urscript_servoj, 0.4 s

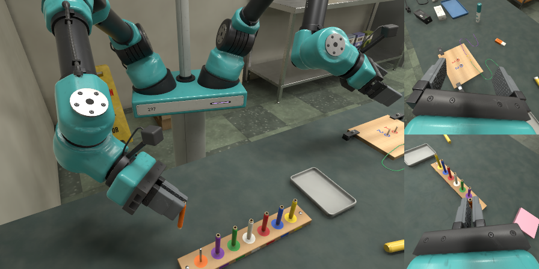R joints -1 53 65 51 43 66, 820 -117 119, 44 75 -49, 90 -35 26, 8. L joints 3 27 122 -100 74 -45, 599 428 189, 23 85 -48, 93 -34 -14, 94. Camera 1130 -121 485, -80 13 -58, 17 98 -1
servoj([-0.0231, 0.9166, 1.1399, 0.8903, 0.7463, 1.1483]) # right
rq_move(234) # right
servoj([0.0494, 0.4788, 2.1316, -1.7426, 1.2902, -0.7812]) # left
rq_move(0) # left

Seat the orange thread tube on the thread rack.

servoj([0.0131, 0.9216, 1.1688, 1.0740, 0.6859, 1.2258]) # right
rq_move(255) # right
